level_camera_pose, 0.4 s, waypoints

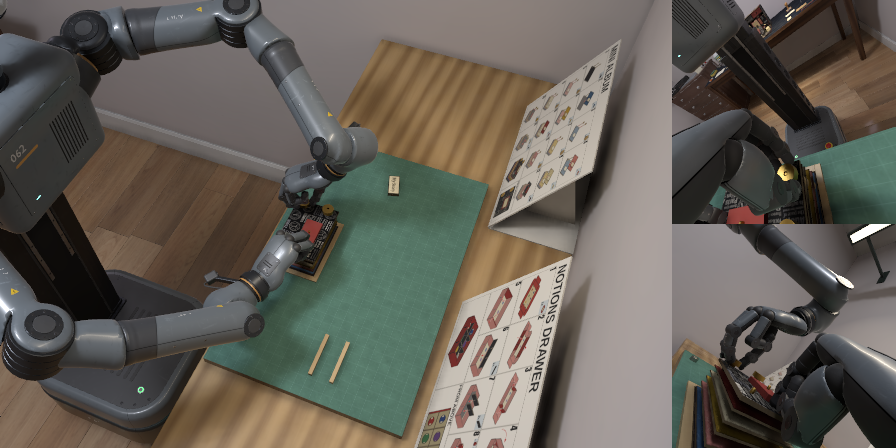R -68 1115 759, 54 59 60, 40 -81 44, 0, tips 23 44 80, 23 36 118, 6 44 75, -13 41 66. L -66 1112 871, 0 100 0, 100 0 -6, 18, tips 18 -29 123, 25 -63 124, 6 -63 125, -13 -41 60. Base. Camera 1205, 0 81 59, 100 0 0
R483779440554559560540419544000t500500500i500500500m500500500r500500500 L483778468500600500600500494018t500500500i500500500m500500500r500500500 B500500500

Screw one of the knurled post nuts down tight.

R484779441554559560540419543000t500501500i501509505 L484778468501600500573500432018t500501500i500499500m500499500r500500499
